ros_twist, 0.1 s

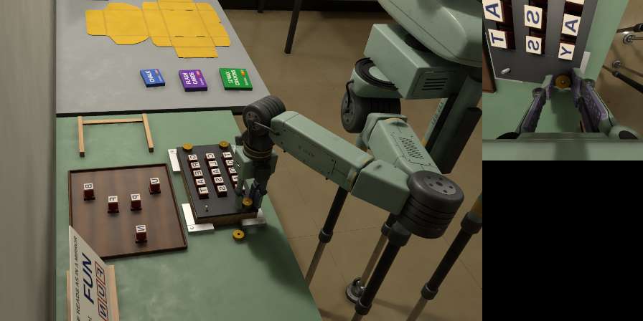R 521 58 59, 0 0 -100, -99 -16 0, 32. Base. Camera 881 838 879, -30 -71 -63, -95 28 14

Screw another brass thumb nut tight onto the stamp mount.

twist: {linear: {x: 0.000, y: 0.000, z: 0.000}, angular: {x: 0.00, y: 0.00, z: 2.20}}
gripper: {position: 0.032}
cmd_vel: {linear: {x: 0.000, y: 0.000}, angular: {z: 0.00}}
